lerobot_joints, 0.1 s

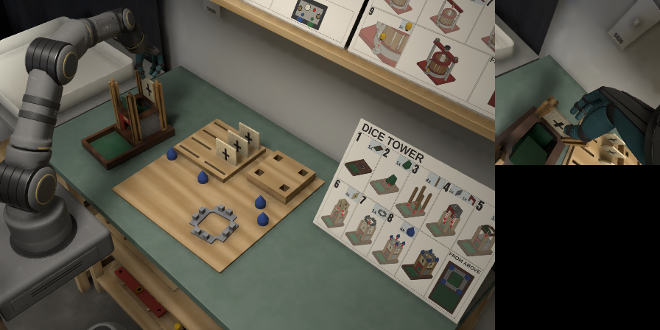R joints -25 36 5 73 -20 47 41, 559 252 202, -16 4 -99, 99 -2 -16, 19, tips 12 23 104, 19 55 105, 4 54 104. Torso joints 578. Base. Camera -201 -939 1119, 51 53 -68, 71 -70 0
{"j1.pos": -25.3, "j2.pos": 35.5, "j3.pos": 5.1, "j4.pos": 73.5, "j5.pos": -20.1, "j6.pos": 47.5, "j7.pos": 41.1, "grip.pos": 24, "thumb_x.pos": 12.4, "thumb_y.pos": 22.8, "thumb_z.pos": 104.5, "index_x.pos": 19.0, "index_y.pos": 54.7, "index_z.pos": 104.9, "middle_x.pos": 4.2, "middle_y.pos": 54.3, "middle_z.pos": 104.0, "t1.pos": 578.1, "forward.pos": 0.0, "left.pos": 0.0, "turn_left.pos": 0.0}

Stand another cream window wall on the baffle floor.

{"j1.pos": -20.9, "j2.pos": 31.5, "j3.pos": 5.8, "j4.pos": 75.6, "j5.pos": -18.2, "j6.pos": 47.7, "j7.pos": 35.7, "grip.pos": 27, "thumb_x.pos": 12.5, "thumb_y.pos": 21.9, "thumb_z.pos": 104.6, "index_x.pos": 19.8, "index_y.pos": 56.3, "index_z.pos": 105.1, "middle_x.pos": 5.3, "middle_y.pos": 56.0, "middle_z.pos": 104.7, "t1.pos": 578.1, "forward.pos": 0.0, "left.pos": -0.2, "turn_left.pos": 0.0}
